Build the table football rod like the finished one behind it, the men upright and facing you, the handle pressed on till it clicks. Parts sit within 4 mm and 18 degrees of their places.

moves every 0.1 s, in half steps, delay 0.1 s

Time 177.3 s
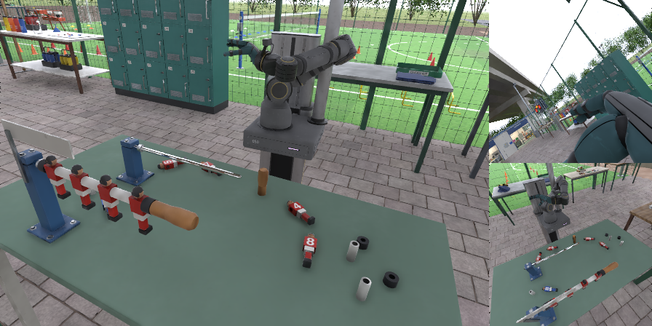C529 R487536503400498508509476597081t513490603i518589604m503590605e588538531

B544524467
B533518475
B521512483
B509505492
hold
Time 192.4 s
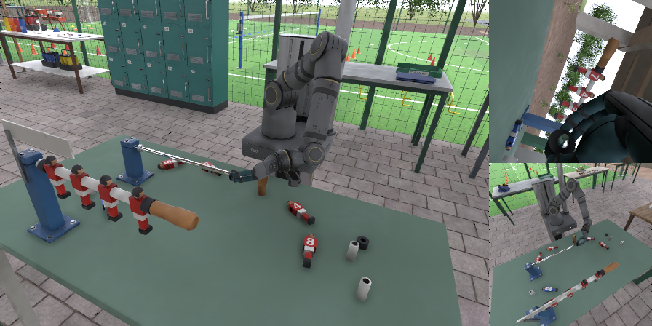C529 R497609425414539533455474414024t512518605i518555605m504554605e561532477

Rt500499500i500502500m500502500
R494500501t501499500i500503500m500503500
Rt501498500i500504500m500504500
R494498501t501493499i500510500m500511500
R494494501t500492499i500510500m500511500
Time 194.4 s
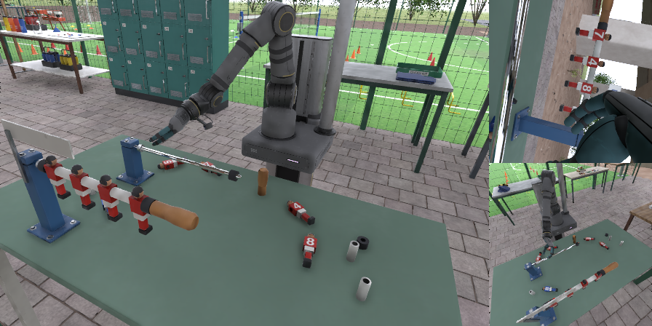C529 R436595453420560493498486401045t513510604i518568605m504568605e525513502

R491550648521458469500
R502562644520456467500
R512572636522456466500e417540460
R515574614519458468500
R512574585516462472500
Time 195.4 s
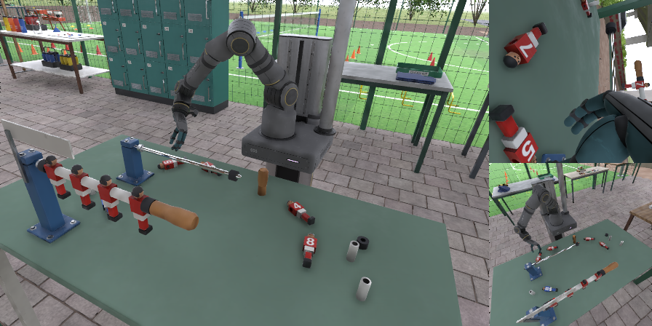C529 R439620493455586477545499411045t513510604i518568605m504568605e498527497

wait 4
R501500497
hold
hold
hold
R500516500500498500500
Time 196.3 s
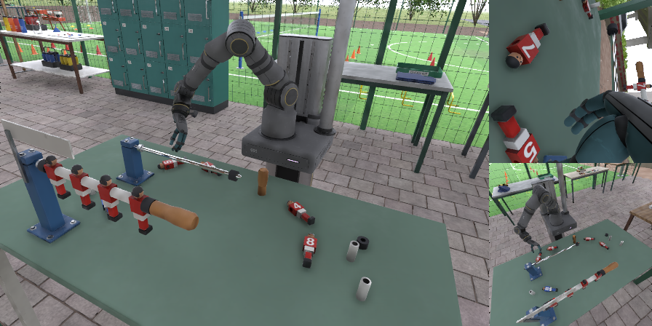C529 R439620493455586477545499411045t513510604i518568605m504568605e497528497

R500536500503496501500
R500554500
R499562503503496501500
R501560502
R500556500500498500500
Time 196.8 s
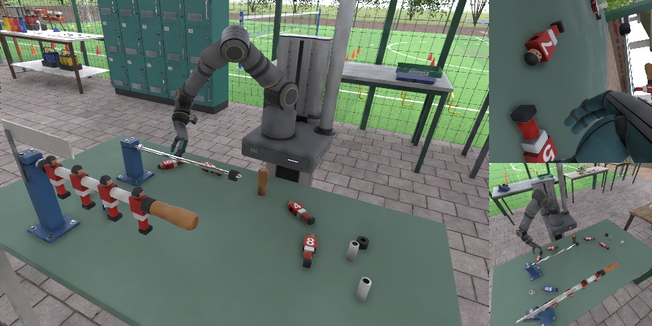C529 R439629493456587477547500412045t513510604i518568605m504568605e493532495

R500546500
R500534500
R500518500
hold
hold
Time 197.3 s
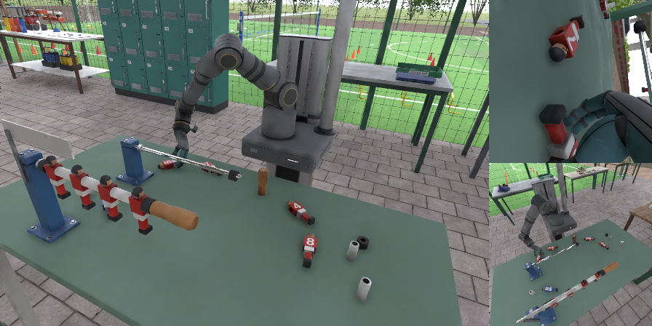C529 R439637493456587476548500412045t513510604i518568605m504568605e488538495

R500500500
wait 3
Rt500506500i500495500m500495500
hold
Ri500495500m500495500
Rt500504500i500495500m500495500
Rt500503500i500495500m500495500
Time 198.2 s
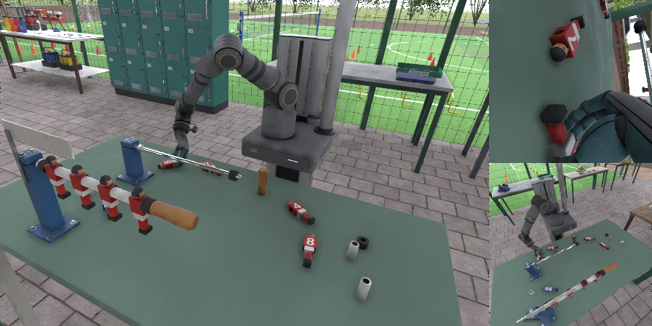C529 R439637493456587476548500412035t513515604i518563605m504563605e488538495

Rt500503500i500496500m500495500
Rt500503500i500496500m500495500
Rt500504500i500496500m500495500
Ri500496500m500495500
Rt500504500i500495500m500495500
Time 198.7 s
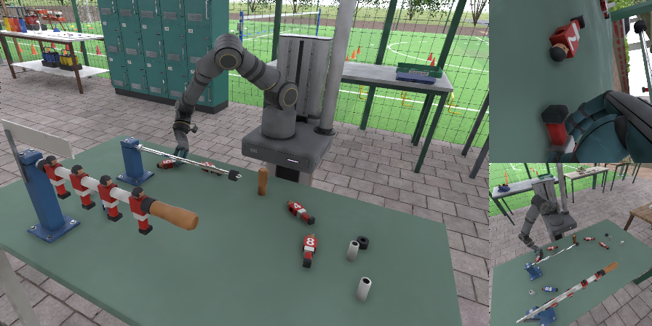C529 R439637493456587476548500412023t513520604i518556605m504555605e488538495

Rt500499500i500495500m500497500
Rt499500500i500499500m500499500
Rt500506499i500498499m500499499
Rt501513497i500496498m500497498
Rt501516496i500493497m500496498
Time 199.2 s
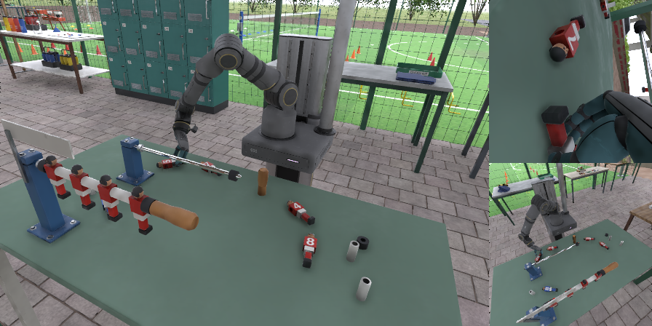C529 R439637493456587476548500412021t513520604i518553605m504553605e488538495

Rt501513497m500495498
R508486493500494500500i499493498m500493498
R523464484499486498500
R548438468498474497500
R575422450498466492500
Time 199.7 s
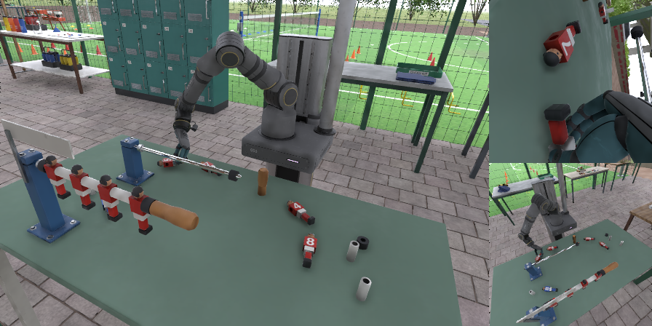C529 R441634492457587474552500414018t513522604i517552605m503553605e489536495

R594414434497458490500
R607414425496456489500
R611418420494456490500
R613422416494456490500
R612424415493456488500
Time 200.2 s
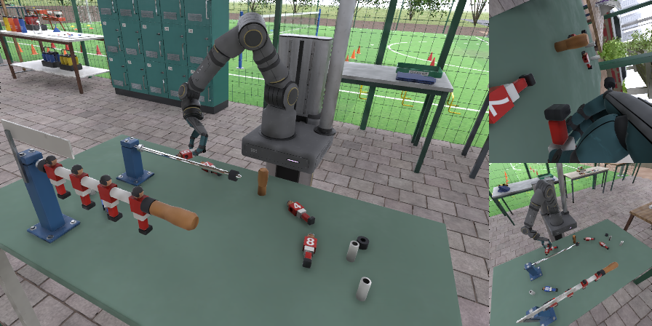C529 R462616476472588461574494433018t514522604i517552605m503553605e506522495

R613424412493456488500
R612426410492458486500t499513497
R612430406493460488500
R610438402494464490500
R611450397494468494500
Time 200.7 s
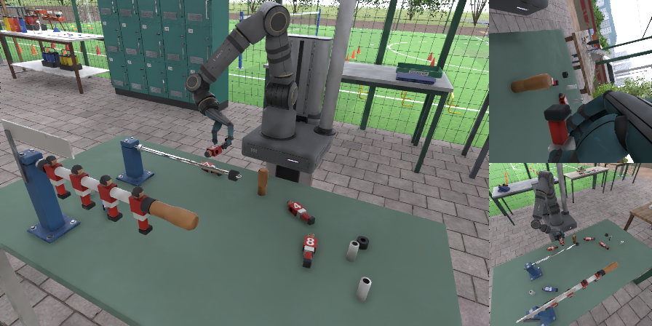C529 R486601457493587451590484460018t513522604i517552605m503553606e521514504

R609472393496476500500
R605502389499486510500
R591530397501498518500
R570554413504508523500
R542562441504512523500
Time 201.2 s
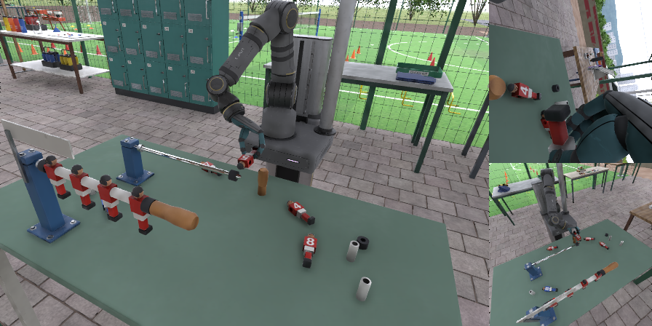C529 R508599434495587450595489472018t513522604i517552605m503553606e528512506

R513558467505512520500
R495542487
R491524496501504506500
hold
hold
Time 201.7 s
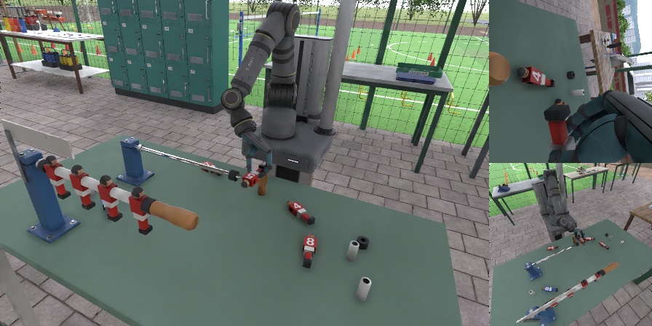C529 R511608428483587453594500466018t513522604i517552605m503553606e529513501

R498500501
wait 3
R495500503501496502500
R492500507502490503500
R490502510502486503500i500495499m501493497
R488502511502488503500
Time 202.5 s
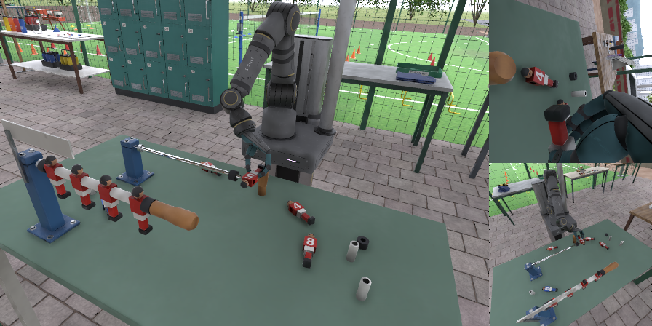C529 R510609429483587453595502469018t513522604i517552605m503553606e529513500

R487502510502490503500
R486500508
R486498508
R485498506
R487498505
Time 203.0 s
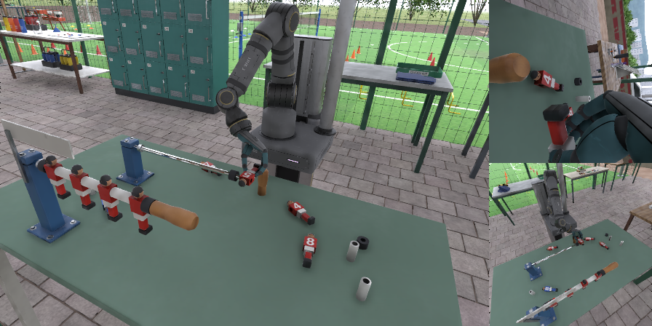C529 R508609431484587453597504474018t513522604i517552605m503553606e528513499

R487500505
R485500506
R485500506
R485500506
R487500505
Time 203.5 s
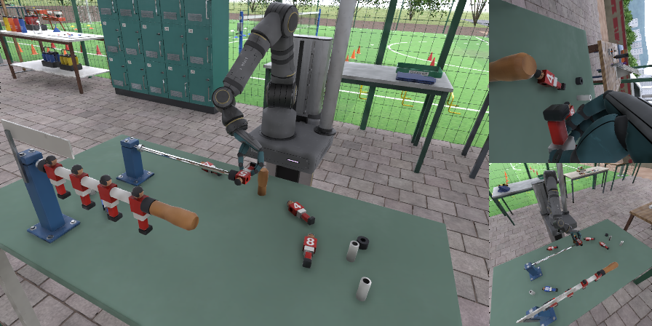C529 R505609432484587453597504474018t513522604i518552605m503553606e528514499

R485500506
R485500506
R485498506
R487498505
R487498505
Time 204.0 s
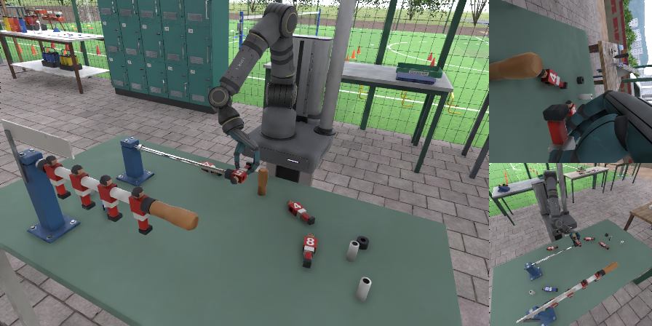C529 R502609433484587453597504474018t513522604i518552605m503553606e527514499

R487500505
R485500506
R485500506
R485500506
hold
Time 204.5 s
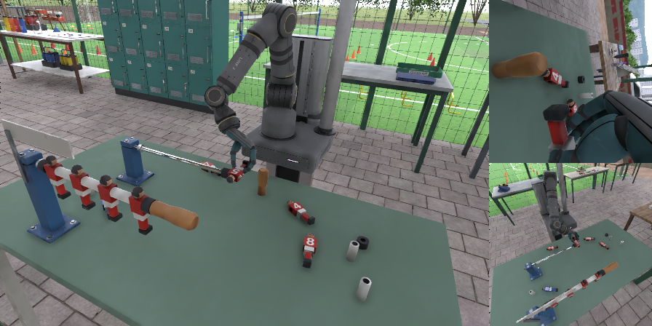C529 R499609435484587453597504474018t513522604i518552605m503553606e526514498

R495500503
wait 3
Rt499510497m500494497
R496500500t500504499i500498499m500498499
Rt500499500i500501500m500501500
Rt500499500i500502500
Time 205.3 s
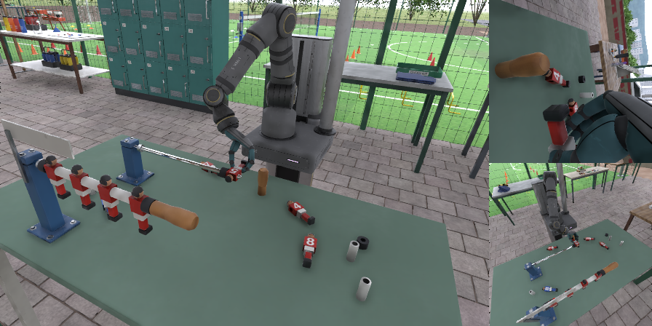C529 R499609435484587453597504474018t513522604i518552605m503553605e526514498

R497498502t500498500i500502500m500502500
R497498502t500498500i500503500m500502500
Rt500495500i500506500m500506500
R496496500499502498500t500491500i500511500m500511500
R500482500501510495500t500493500i500510500
